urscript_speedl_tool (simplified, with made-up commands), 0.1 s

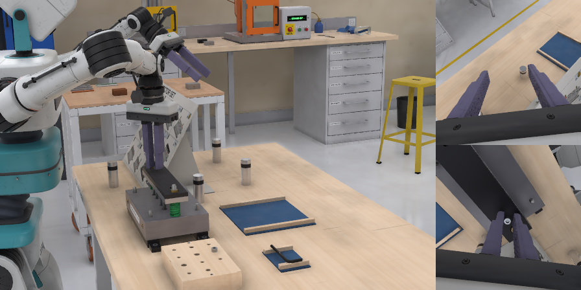R -177 492 1619, 0 100 0, -89 0 45, 17. L -58 315 1952, 72 64 -26, -34 0 -94, 72. Base. Camera 636, -1 27 96, 100 3 0

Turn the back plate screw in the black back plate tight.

right: speedl(in_tool([-0.003, -0.012, 0.000, 0.01, 0.00, -2.03]), a=5)
right: rq_move(222)
left: speedl(in_tool([0.000, 0.000, 0.000, 0.00, 0.00, 0.00]), a=5)
left: rq_move(112)
set_base([0.000, 0.000, 0.00])
